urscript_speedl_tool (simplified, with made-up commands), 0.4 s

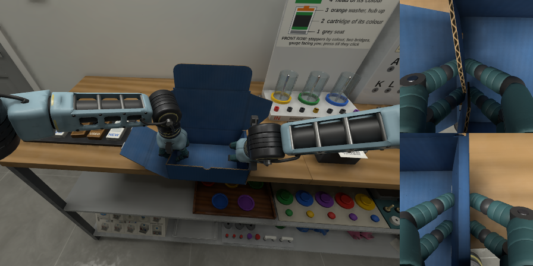R 143 466 381, 4 84 54, 100 0 -9, 11, tips 18 -18 129, 19 9 128, -19 9 128, -19 -23 129. L -78 479 395, 1 98 21, 100 0 -8, 0, tips 20 3 130, 19 -9 130, -19 -6 129, -19 7 130. Base. Camera 1350, 0 70 72, 100 0 0

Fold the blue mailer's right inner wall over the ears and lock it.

right: speedl(in_tool([-0.001, 0.001, -0.001, 0.00, 0.00, 0.00]), a=5)
right: rq_move(255)
right: set_thumb([0.000, 0.019, -0.007])
right: set_index([0.000, -0.012, -0.005])
right: set_middle([0.000, -0.016, -0.005])
right: set_ring([0.000, 0.016, -0.010])
left: speedl(in_tool([0.000, 0.001, -0.001, 0.00, 0.00, 0.00]), a=5)
left: rq_move(255)
left: set_thumb([0.000, 0.000, 0.000])
left: set_index([0.000, 0.000, 0.000])
left: set_middle([0.000, 0.000, 0.000])
left: set_ring([0.000, 0.000, 0.000])
set_base([0.000, 0.000, 0.000])
